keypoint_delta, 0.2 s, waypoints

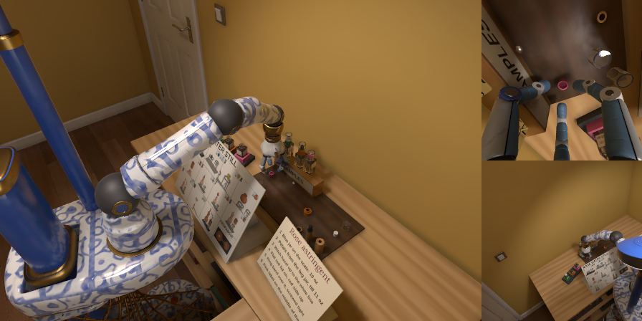R 89 923 959, 1 100 0, -95 1 32, 42, tips 0 -29 147, 25 14 146, -25 15 146. Base. Camera 978, -3 68 74, 100 4 0

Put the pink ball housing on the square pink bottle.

R500504500505500499496501499t500500500i500500500m500500500 B500500500
